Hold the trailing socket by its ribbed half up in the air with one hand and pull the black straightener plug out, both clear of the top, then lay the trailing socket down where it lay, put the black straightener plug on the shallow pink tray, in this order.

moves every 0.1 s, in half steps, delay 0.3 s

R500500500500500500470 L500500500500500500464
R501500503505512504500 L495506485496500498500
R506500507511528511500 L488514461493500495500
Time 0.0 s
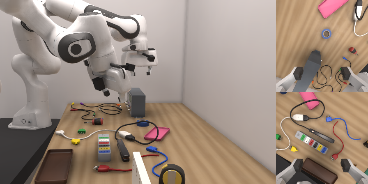C509 R480547505525594525560506421080e372456442 L505542625508599486416499445080e387468605

R510500513518550520500 L480522433489500491500
R515502517525570530500 L475528414485500489500
R516500519527580535500 L471530406483500489500
R517502518525582538500 L473532403481500488500
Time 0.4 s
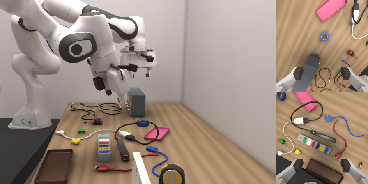C509 R481547506523594527547514413074e372456443 L504544619511598483416500445074e385468604

R517502518525582540500 L470532404481500488500e468500493
R516504519523582540500 L472532404481500488500e471504492
R514504519520580541500 L471530402481502488500e476502495
R516504519519580544500 L470532404481502488500
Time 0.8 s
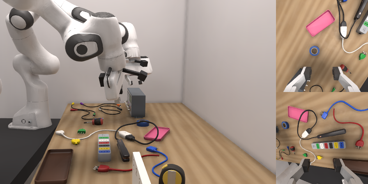C509 R484548510515593533481536409050e377453451 L498550598519593470417500445044e376467603

R518504520516580545500 L472540409481500488500
R517504518513580547500 L473550411481500488500
R515506517513578548500 L477564424479500487500
R515508517512578550500 L483578437479500487500e510536459
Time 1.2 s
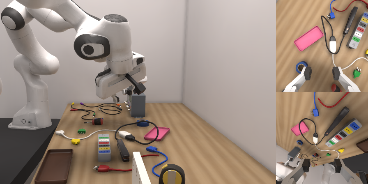C509 R488549514507591540421529447050e382452460 L492558577528586458416500445044e371468601

R516510519509578551500 L488574456481500488500e509542456
R515510517507576551500 L491560468486502492500
R515512517507576552500 L496536483491500496500
R514512514505576556500 L499514493496500498500
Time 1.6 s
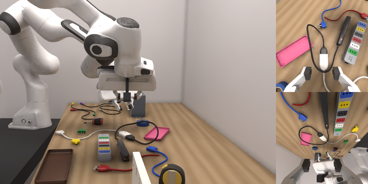C509 R491551519498588547401490514050e388452472 L487574560537575445417500445044e372475593

R514514514503574557500 L500502500
R513514516500572558500
R512516513497572559500
R512518513496572559500e528518542
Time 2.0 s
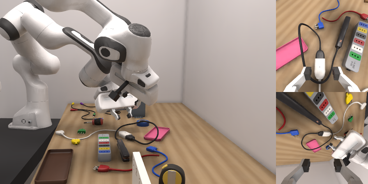C509 R494553522490584553438453563050e395454481 L487579558538572442417500445044e373478590

R510520513495570561500e529520544
R510520513494570562500
R509520510491568563500
R507520509491566565500
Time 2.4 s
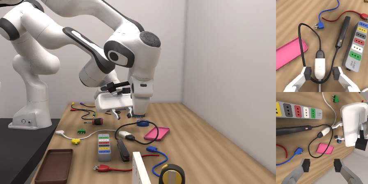C509 R496557525483581556498442582050e399457488 L487579558538572442416500445044e373478590

R505522509489562565500
R505522504488558560500
R503518503489548549500e522522524
R503514503490536539500
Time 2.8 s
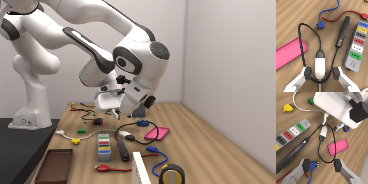C509 R498561528475575561564465569050e406462496 L487579558538572442416500445044e373478590

R501508503495520524500 L500500500
R501502498499508508500
hold
L500500500
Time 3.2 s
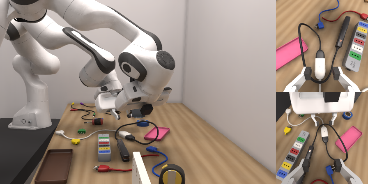C509 R499565529470571564590500543050e411467501 L487579558538572442416500445044e373478590

hold
L503512497
L507534492
L509550489
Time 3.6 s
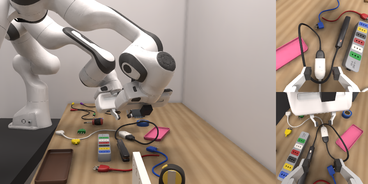C509 R499565529470571564591500542050e411467501 L487579558538572442416500445044e373478590

L511554489
L506554500
L498552516
L489542526
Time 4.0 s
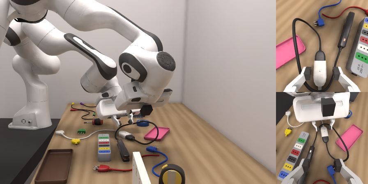C509 R499565528470571564591500542050e411467501 L489587556538572442416500445044e375483586

L487528527
L490516520
hold
L499502502
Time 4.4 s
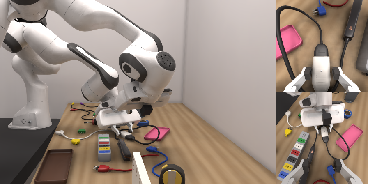C509 R499565528470571564591500542050e411467501 L487598560538572442416500445044e377490582

L499502502500500500490
L499502502500500500490
L500500500500500500490
L500500500
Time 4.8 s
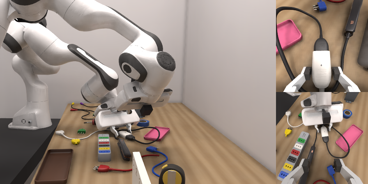C509 R499565529470571564591500542050e411467501 L487599561538572442416500445044e377490582

L500500500500500500490
L500500500500500500490
L500500500500500500490
hold
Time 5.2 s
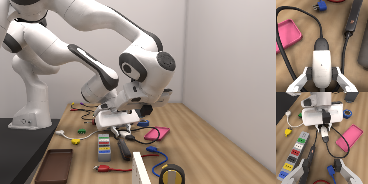C509 R499565528470571564591500542050e411467501 L487599561538572442416500445038e377491582

hold
hold
hold
hold
L503478493
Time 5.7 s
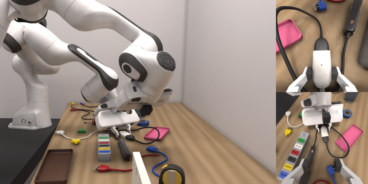C509 R499565528470571564591500542050e411467501 L487599561538572442416500445037e377491582

L504456484496502498500
L509442473490510494500
L514444467482518491500
L515454469482516491500
L512464477486512492500
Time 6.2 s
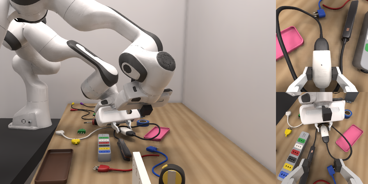C509 R499565529470571564591500542050e411467501 L488591558538569438415500448037e376486585

R500500500 L504480484491508496500
hold
hold
hold
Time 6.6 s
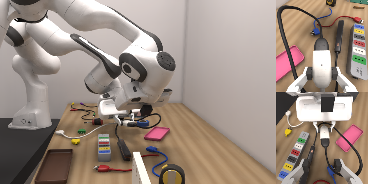C509 R499565529470571564591500542050e411467501 L490583553535560428410500457037e378484587

R498514516500498500500
R493530534
R489544547499496502500
R490546550
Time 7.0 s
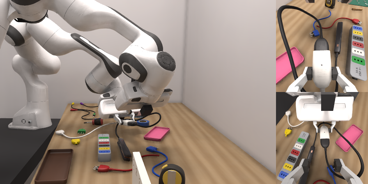C509 R499565529470571564591500542050e411467501 L490583553535560428410500457037e378484587

R492548546498498499500
R489544537
R493536523
R495528511500500500500
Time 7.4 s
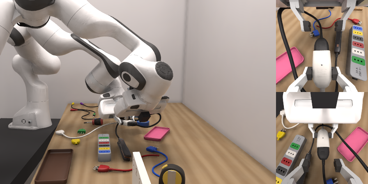C509 R496576540468571562589501545050e413472507 L490583553534560428410500457037e378484587

R498514504
hold
hold
R500502500500500500460
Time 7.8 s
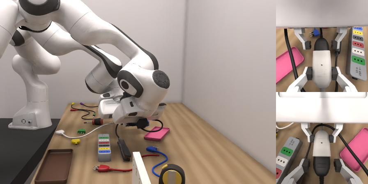C509 R495582543468571562589501545050e414474510 L490583553534560428410500457037e378484587

R499502502500500500460
R499500502502500501460
hold
R500500500500500500464
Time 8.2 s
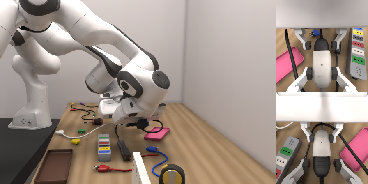C509 R495582543468572562589500545050e415474510 L490583553534560428410500457037e378484587

hold
hold
hold
hold
hold
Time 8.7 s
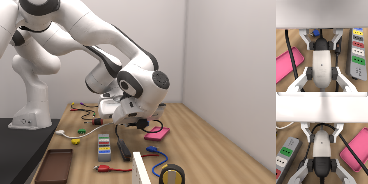C509 R495582543468571562589500545034e414474510 L490583553535560428410500457037e378484587

R505498487e503504503
R512496477
R518496466
R521494459
R526492452
R530490447
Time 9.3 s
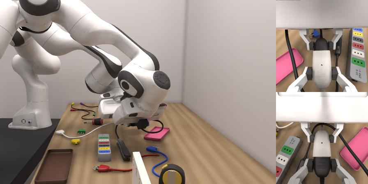C509 R496581542467571563589500546034e415475510 L491583551535560428410500456037e378484586

R525490454
R511494479
R506498491
hold
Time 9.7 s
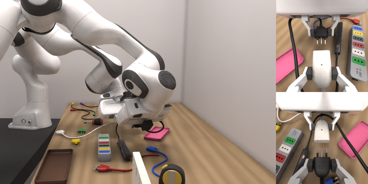C509 R500580534468571563589500545034e417475508 L490583553535560428410500457037e378484587

hold
hold
R506504511499488497500 L499518513507494503500
R516506524497476497500 L496536524514486508500
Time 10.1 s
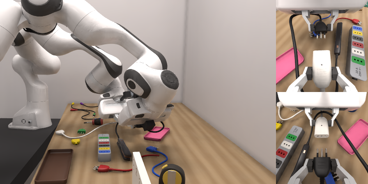C509 R501580532468571562589500545034e418476507 L490583553534560428410500457037e378484587

R521510534497470497500 L494546530516484509500
R524510536497466497500 L492544529516484509500
R526512537496464494500e530550523 L491538522512488507500
R525514538496464494500 L491532516507494503500
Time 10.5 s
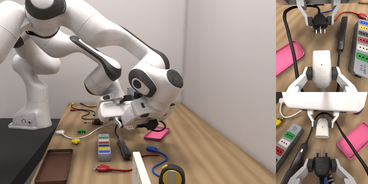C509 R503581536462573557583500556034e420478509 L490588556537566434413499451037e378485585

R525512538498466495500 L489528511
R526512537498466495500 L491522507
R525512538498466495500 L496512505
R525512538498464495500
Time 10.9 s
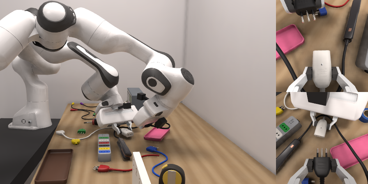C509 R508583544451576542564499577034e427489513 L488596561539572442417500445037e377489583

R528512537498464495500
R526512537495466496500
R523510533497470497500
R518508525499478497500 L500502500500500500510
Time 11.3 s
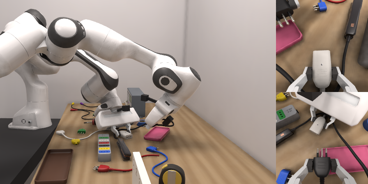C509 R515586553444579523537499593034e435506515 L487598561539572442417500445037e377491582

R510506513501488498500 L500502500500500500507
hold
hold
hold
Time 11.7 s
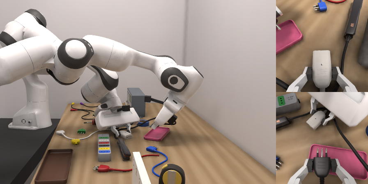C509 R518588559442581511520500598034e441520512 L487598561539571442416500445037e377491582

hold
R500498500
hold
hold
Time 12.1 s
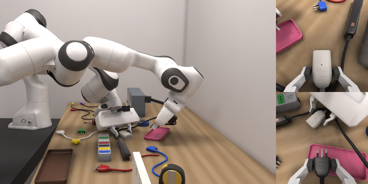C509 R518588559442581512520500598034e441520512 L487599561539572442417500445044e377491582

hold
R501518503 L501478498
R501536503 L501454498
R499540502 L501436498
R501528503 L497432503
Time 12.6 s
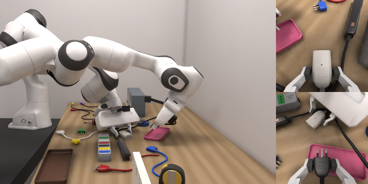C509 R518588559442581512520500598034e441520512 L487599561538572442417500445044e377491582

R499522502 L487426512
R500522500 L475422524
L465422533
L462428534e475426587
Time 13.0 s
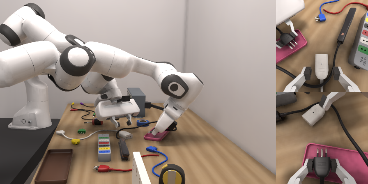C509 R518596560442581512520500598034e442525512 L486584562539572442417500445044e372479590

L466442529
R499502502500500500512 L476460522
R500502500 L487480510
L497494503
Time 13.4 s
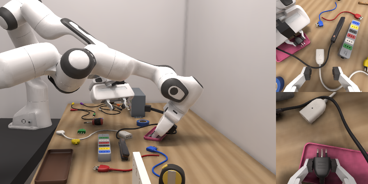C509 R519598560442581512520500598034e442526511 L478567569539571442417500445044e366463607

hold
hold
hold
hold
